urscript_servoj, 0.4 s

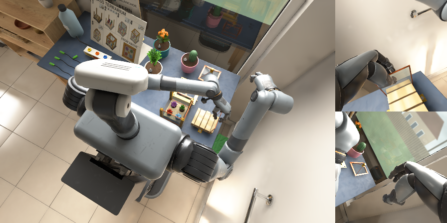R joints 8 25 17 127 43 -86 -26, 543 -341 1174, 33 -8 -94, 80 54 24, 51, tips 17 13 123, 27 80 124, 6 80 124, -13 40 66. L joints 50 -1 -61 74 74 -58 -17, 395 -273 989, -33 -11 -94, -4 99 -11, 12, tips 17 -32 124, 25 -61 125, 6 -61 124, -13 -40 67. Torso joints 817. Base. Camera -15 -147 1924, 31 14 -94, 47 -88 3
servoj([0.1357, 0.4324, 0.2906, 2.2233, 0.7517, -1.4970, -0.4615]) # right
rq_move(121) # right
set_thumb([0.017, 0.013, 0.123]) # right
set_index([0.027, 0.080, 0.124]) # right
set_middle([0.006, 0.080, 0.124]) # right
set_ring([-0.013, 0.040, 0.066]) # right
servoj([0.8703, -0.0133, -1.0666, 1.2993, 1.2973, -1.0138, -0.3052]) # left
rq_move(222) # left
set_thumb([0.017, -0.032, 0.124]) # left
set_index([0.025, -0.061, 0.125]) # left
set_middle([0.006, -0.061, 0.124]) # left
set_ring([-0.013, -0.040, 0.067]) # left
set_torso([0.817])
set_base([0.000, 0.000, 0.0000])

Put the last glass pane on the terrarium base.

rq_move(120) # right
set_index([0.026, 0.080, 0.124]) # right
servoj([0.8705, -0.0124, -1.0669, 1.3015, 1.2959, -1.0135, -0.3040]) # left
rq_move(254) # left
set_thumb([0.017, -0.040, 0.124]) # left
set_index([0.023, -0.052, 0.125]) # left
set_middle([0.006, -0.053, 0.125]) # left
set_base([0.000, 0.000, 0.0002])
